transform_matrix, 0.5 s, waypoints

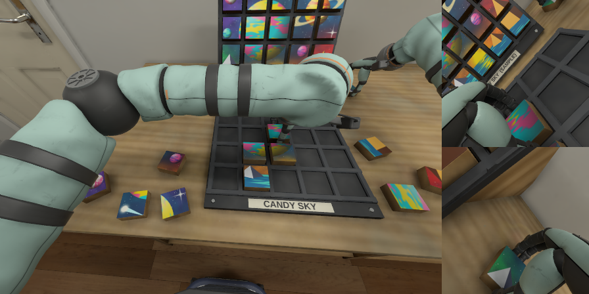R 771 -372 18, 0 0 -100, 98 22 0, 49, tips 13 9 105, 18 70 106, 3 69 106. L 551 -112 31, 0 0 -100, -100 2 0, 46, tips 13 -8 105, 17 -66 106, 3 -66 106. Base. Head 4 32. Camera 259 5 333, 61 6 -79, 7 -100 -3
right matrix: -0.216 0.976 -0.003 0.771 0.976 0.216 0.002 -0.372 0.003 -0.003 -1.000 0.018; gripper: 0.049; thumb: 0.013 0.009 0.105; index: 0.018 0.070 0.106; middle: 0.003 0.069 0.106
left matrix: -0.021 -1.000 0.001 0.551 -1.000 0.021 0.004 -0.112 -0.004 -0.001 -1.000 0.031; gripper: 0.046; thumb: 0.013 -0.008 0.105; index: 0.017 -0.066 0.106; middle: 0.003 -0.066 0.106
base: 0.000 0.000 0.000
head: 0.076 0.566

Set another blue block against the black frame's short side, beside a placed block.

right matrix: -0.215 0.977 -0.004 0.771 0.977 0.215 0.002 -0.373 0.003 -0.003 -1.000 0.017; gripper: 0.031; thumb: 0.014 0.023 0.104; index: 0.018 0.062 0.105; middle: 0.003 0.063 0.105
left matrix: -0.021 -1.000 0.002 0.550 -1.000 0.021 0.004 -0.112 -0.005 -0.002 -1.000 0.031; gripper: 0.052; thumb: 0.013 -0.005 0.105; index: 0.018 -0.070 0.106; middle: 0.003 -0.069 0.106
head: 0.074 0.564
